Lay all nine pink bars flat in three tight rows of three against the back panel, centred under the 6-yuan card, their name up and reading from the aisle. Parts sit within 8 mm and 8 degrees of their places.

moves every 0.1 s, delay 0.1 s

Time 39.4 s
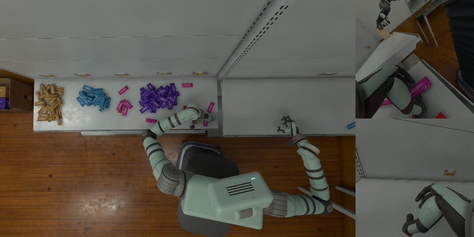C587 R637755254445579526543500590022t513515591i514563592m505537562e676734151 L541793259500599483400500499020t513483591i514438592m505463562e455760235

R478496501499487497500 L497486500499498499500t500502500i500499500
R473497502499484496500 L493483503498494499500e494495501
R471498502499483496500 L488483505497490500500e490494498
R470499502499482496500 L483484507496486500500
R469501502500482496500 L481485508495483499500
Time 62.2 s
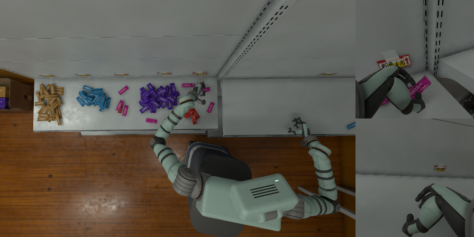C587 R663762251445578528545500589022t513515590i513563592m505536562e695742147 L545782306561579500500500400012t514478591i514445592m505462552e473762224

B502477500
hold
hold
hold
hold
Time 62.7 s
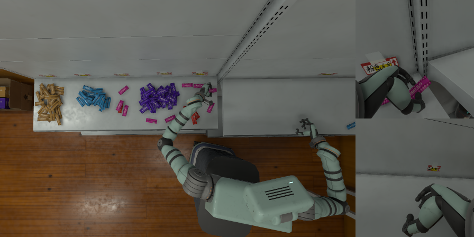C587 R667761250445579528545500589022t513515590i513563592m505536562e701742147 L549782306562579500500500400012t514478591i514445592m505462552e478762223

hold
hold
hold
hold
hold
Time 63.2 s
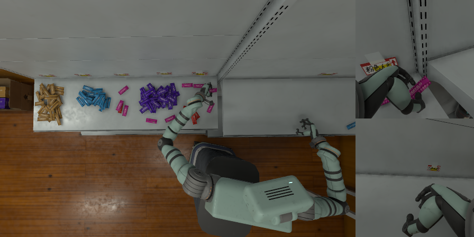C587 R668761250445579528545500589022t513515590i513563592m505536562e701742146 L550782306562579500500500400012t514478591i514445592m505462552e478762223

hold
hold
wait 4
R498498499
hold
hold
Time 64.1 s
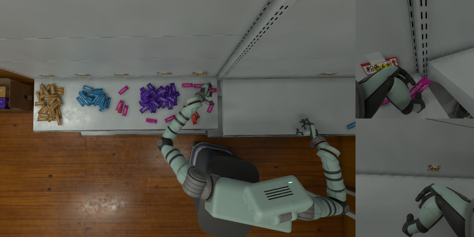C587 R667761250445579528545500589022t513515590i513563592m505536562e701742147 L550782306562579500500500400012t514478591i514445592m505462552e478762223

hold
L500499500
L500501502
L501504507
L502507511
L502510514
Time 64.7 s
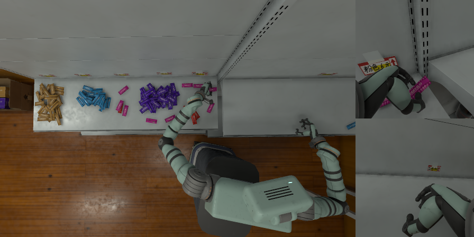C587 R667761250445579528545500589022t513515590i513563592m505536562e701742147 L550785309562579500500500400012t514478591i514445592m505462552e480763225

L502512515
L501512514
L501513510t500496498i501506498
L500510505t500499499i500502499
L499507502t500501500i500499500
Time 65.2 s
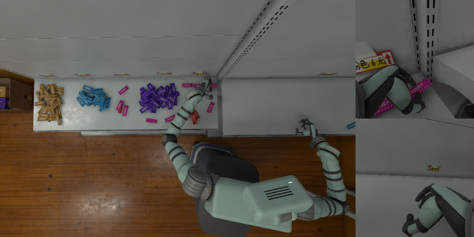C587 R667761250445579528545500589022t513515590i513563592m505536562e701742146 L551792315562579500500500400012t514478591i514445592m505462552e485763229

L499504500i500499500
Lt500503500i500498500
Lt499503500i499497500
Lt499506501i499494500m500500502
Lt499506500m500501505
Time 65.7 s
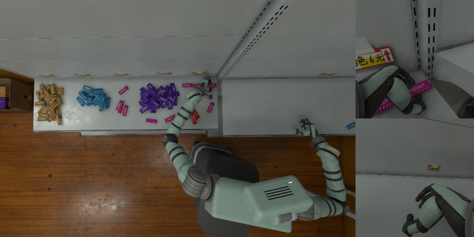C587 R667761250445579528545500589022t513515590i513563592m505536562e701742146 L551793316562579500500500400016t514481591i514442592m505462552e486763228

Li499496500
Li500497499m500500505
Lm500500505
Lt500499500i500499500m500500505
L500498499t500498500i500503500
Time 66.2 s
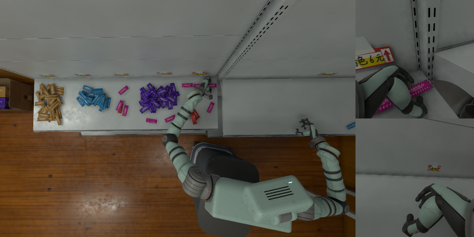C587 R667761250445579528545500589022t513515590i513563592m505536562e701742146 L551793316562579500500500400023t513486591i514436591m505463560e486763228

L500496499t500496499i500506499m500500499
L500491499t500494498i501507498m500500497
L499486497500501501500t500496499i500504499
L499483493500505503500t501495499i501504499m500500497
L500482490501510506500t501499501i500502502m500500503
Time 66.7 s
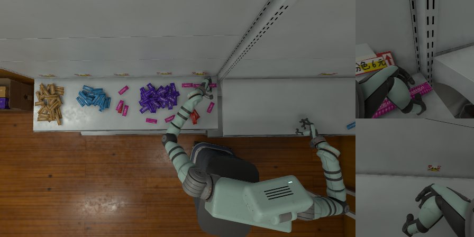C587 R667761250445579528545500589022t513515590i513563592m505536562e701742146 L551788314560580498497500400013t514479589i515444590m505463558e484761229

L500485487501513508500t501498501i500501502m500500504
L499488485501515509500t500502501i500499501
L499490485502516509500t500498500i500503499m500500501
L500491486502516509500t500501500i500501500m500500501
L500492487503516509500t500497499i500503499m500500499
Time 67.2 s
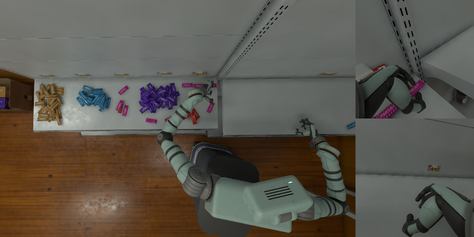C587 R667761250445579528545500589022t513515590i513563592m505536562e701742146 L551783306543589487469500405011t514478590i515446591m505463562e478754233

L500493488503516509500t500499500i500499500m500500501
L499494489504516509500
L500494490504516508500i500498501m500500501
L500495491505516508500
L500495493506516507500
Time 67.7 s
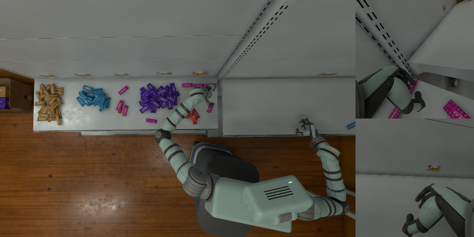C587 R667761250445579528545500589022t513515590i513563592m505536562e701742146 L550781301522596485442500419010t514477590i515445592m505463563e476749236

L500496495506516507500
L499497496506516507500
L499498498506515506500
L500499499507515506500
L500499501508516506500e507502504
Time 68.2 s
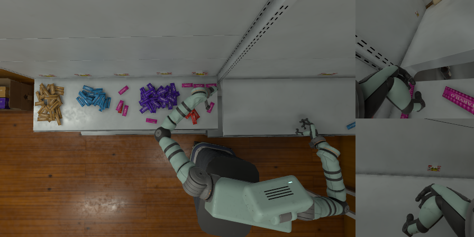C587 R667761250445579528545500589022t513515590i513563592m505536562e701742146 L550780300506600493420500440010t514477590i515444592m505463563e477746238

L500499503508516505500
L500500504508516505500
L499501504509515504500
L499502505509515503500
L499502507509516503500
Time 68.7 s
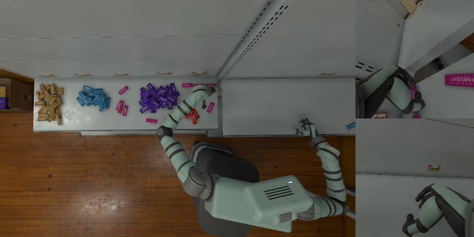C587 R667761250445579528545500589022t513515590i513563592m505536562e701742146 L549781303497600509405500467010t514477590i515444592m505463563e479747240

L500503508510516503500
L500505509510515502500
L499506509509514501500
L499507508508513501500
L499505505506509500500
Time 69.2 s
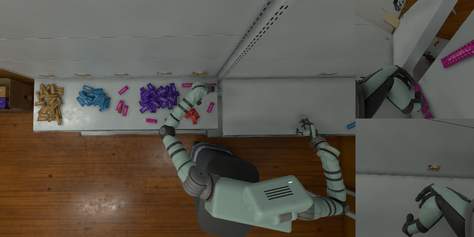C587 R667761250445579528545500589022t513515590i513563592m505536562e701742146 L549785309499596527400500496010t514477590i515444592m505463563e483749241

L499502502503504500500
hold
L500499499
hold
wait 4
L500503499
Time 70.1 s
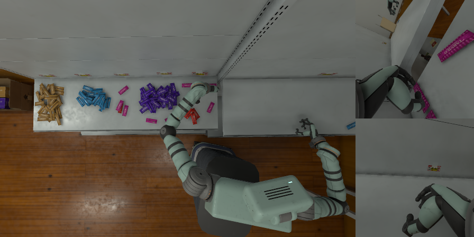C587 R667761250445579528545500589022t513515590i513563592m505536562e701742146 L549786309500596529400500499010t514477590i515444592m505463563e483750240

L500508500
L500513502
L500516504
L499511509
L498504514
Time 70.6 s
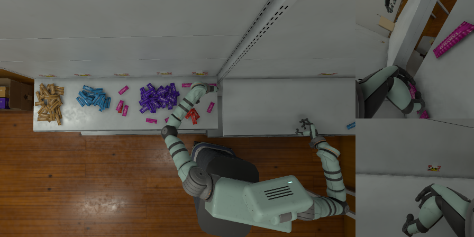C587 R667761250445579528545500589022t513515590i513563592m505536562e701742146 L549792311500596529400500499010t514477590i515444592m505463563e486752240

L497500517
L496499517
L497499512
L498497507i499500500
L498493500
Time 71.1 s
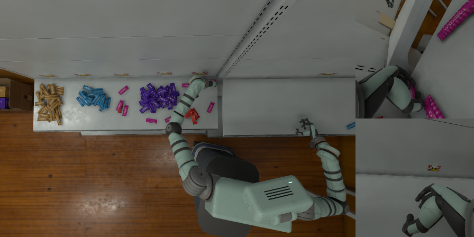C587 R667761250445579528545500589022t513515590i513563592m505536562e701742146 L548793319500596529400500499010t514477590i515445591m505463563e492750245

L496488493
L485487486
L473491481
L466497481
L465502484
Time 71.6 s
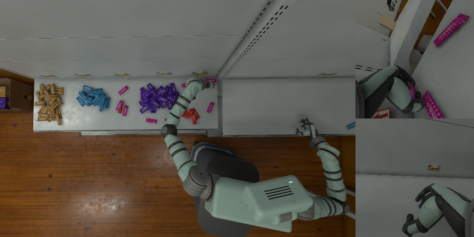C587 R667761250445579528545500589022t513515590i513563592m505536562e701742146 L542789315500596530400500499010t514477590i514445591m505463563e483749241

L476507492
L489511500
L497508509
L499502515
L500499519
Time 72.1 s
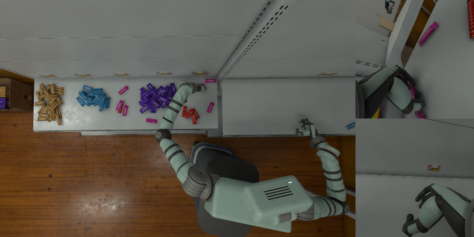C587 R667761250445579528545500589022t513515590i513563592m505536562e701742146 L531793312500596529400500499010t514477590i514445591m505463563e478750236

L500499520
L500498519
L500498517
L500498513
L500497506
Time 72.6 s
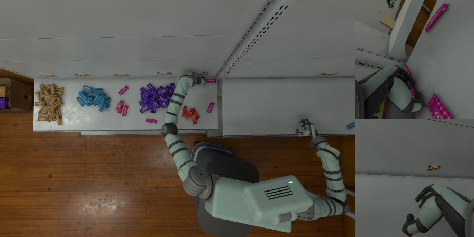C587 R667761250445579528545500589022t513515590i513563592m505536562e701742146 L531793324500596529400500499010t514477590i515445591m505463563e488747245

L498492498
L495487493i500499501
L485488485
L473491478
L465496475
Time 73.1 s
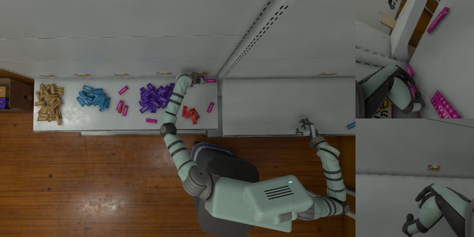C587 R667762250445579528545500589022t513515590i513563592m505536562e701742146 L526789320499596529400500499010t514477590i515444592m505463563e478747239

L464500476
L473506483
L484511492
L493509503
L498505512
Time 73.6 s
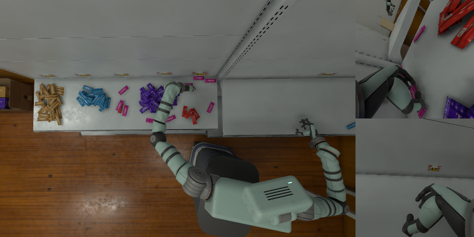C587 R667761250445579528545500589022t513515590i513563592m505536562e701742146 L513792312500596530400500499010t514477590i515444592m505463563e470747231

L500501517
L500499519
L500499519
L500499518
L500499513
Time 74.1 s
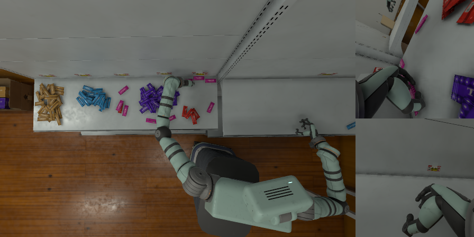C587 R667761250445579528545500589022t513515590i513563592m505536562e701742147 L512793321500596529400500499010t514477590i515445591m505463563e478746239

L500497506
L500492499i499499501
L500487496
L500488494
L499490493
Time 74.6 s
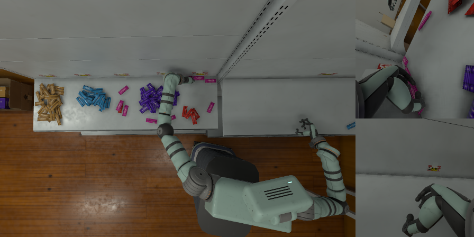C587 R667761250445579528545500589022t513515590i513563592m505536562e701742146 L512791324500596529400500499010t515477590i514444592m505463563e480744242

L500493495
hold
hold
hold
L499497497t499506500i499495499
L498494492499498499500t499508501i499493499
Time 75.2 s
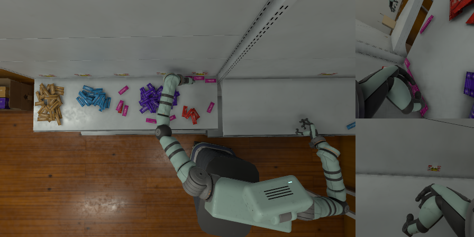C587 R667761250445579528545500589022t513515590i513563592m505536562e701742146 L512788322500596529400500499011t514477590i514444592m505463563e478744241

L497490481497493498500
L497488471495489497500t500503500
L495490464493487496500
L495494461492485495500
L495497461492485494500
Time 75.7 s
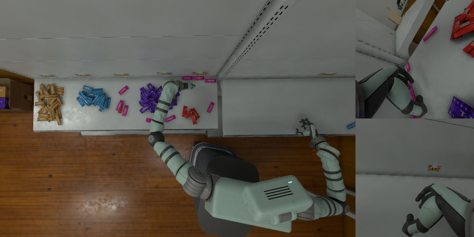C587 R667761250445579528545500589022t513515590i513563592m505536562e701742146 L511784311499597522401503484022t514484591i514437591m505463563e466743230

L494498462492485494500
L493499463492485495500
L493499464492485495500e482494469
L493499465493485494500
L492499467493485494500
